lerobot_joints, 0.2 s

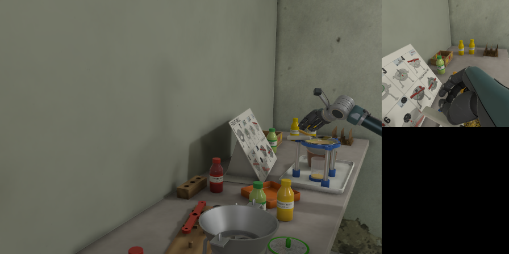R joints 44 19 -39 94 3 -66 92, 713 -31 221, 52 49 -70, 78 -60 17, 0, tips 16 43 120, 22 61 125, 4 54 121, -10 36 95, -21 41 95. Torso joints 733. Base. Camera -640 843 540, 94 -27 -20, -28 -96 -1
{"j1.pos": 44.3, "j2.pos": 18.9, "j3.pos": -39.3, "j4.pos": 93.8, "j5.pos": 3.5, "j6.pos": -66.2, "j7.pos": 91.8, "grip.pos": 0, "thumb_x.pos": 16.4, "thumb_y.pos": 43.3, "thumb_z.pos": 120.4, "index_x.pos": 22.5, "index_y.pos": 61.1, "index_z.pos": 124.5, "middle_x.pos": 4.1, "middle_y.pos": 54.1, "middle_z.pos": 121.5, "ring_x.pos": -9.9, "ring_y.pos": 35.5, "ring_z.pos": 95.4, "little_x.pos": -21.1, "little_y.pos": 41.5, "little_z.pos": 95.1, "t1.pos": 732.7, "forward.pos": 0.0, "left.pos": 0.0, "turn_left.pos": 0.0}

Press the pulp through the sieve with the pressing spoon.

{"j1.pos": 50.2, "j2.pos": 15.3, "j3.pos": -41.3, "j4.pos": 90.2, "j5.pos": 4.0, "j6.pos": -78.5, "j7.pos": 88.6, "grip.pos": 36, "thumb_x.pos": 14.8, "thumb_y.pos": 21.3, "thumb_z.pos": 124.3, "index_x.pos": 23.9, "index_y.pos": 72.2, "index_z.pos": 125.3, "middle_x.pos": 6.4, "middle_y.pos": 71.2, "middle_z.pos": 125.3, "ring_x.pos": -10.1, "ring_y.pos": 40.7, "ring_z.pos": 67.8, "little_x.pos": -21.3, "little_y.pos": 39.3, "little_z.pos": 61.5, "t1.pos": 732.6, "forward.pos": 0.0, "left.pos": 0.0, "turn_left.pos": 0.0}
